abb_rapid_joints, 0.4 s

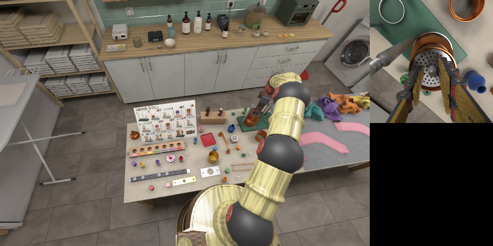R joints 28 57 18 52 0 52 -85, 715 -364 984, 0 0 -100, -84 55 0, 26. Torso joints 417. Base. Camera 52 183 1895, 53 -2 -85, -3 -100 0
MoveAbsJ [28.1,57.3,18.1,51.9,0.2,52.5,-84.9], vmax, fine, tool0;
g_MoveTo 25.8;
Set_torso [416.8];
Set_base [0.0,0.0,0.0];

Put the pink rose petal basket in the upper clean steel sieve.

MoveAbsJ [28.1,55.7,18.1,52.9,0.2,53.1,-85.0], vmax, fine, tool0;
Set_base [0.2,0.0,0.0];
